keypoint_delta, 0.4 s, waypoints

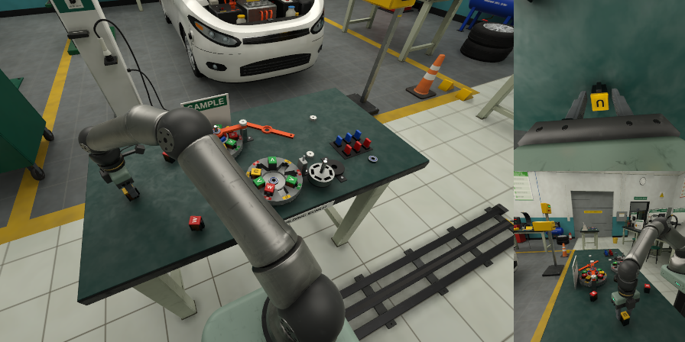R -437 630 466, 0 100 0, 63 0 -78, 46. Camera 671, 0 76 66, 100 0 0

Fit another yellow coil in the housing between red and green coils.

R501496500529499464471500536
